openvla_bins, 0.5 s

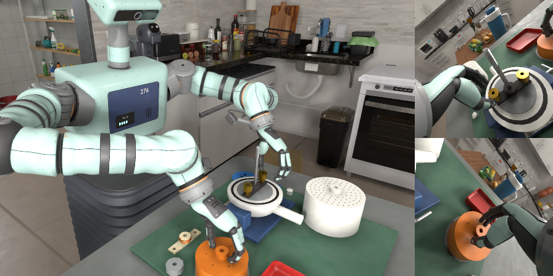R 30 212 575, 0 92 40, 77 25 -59, 35, tips 12 15 105, 20 63 105, 5 63 106. L 156 88 754, -13 96 24, -76 -25 59, 34, tips 11 -16 104, 20 -63 105, 5 -62 105. Base. Camera 491, 0 -92 -40

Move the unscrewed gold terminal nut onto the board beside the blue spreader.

128 128 128 128 128 128 112 128 128 128 128 128 128 128 128 128 118 127 131 160 139 103 109 128 128 128 128 128 128 128 128 128 128 128 128
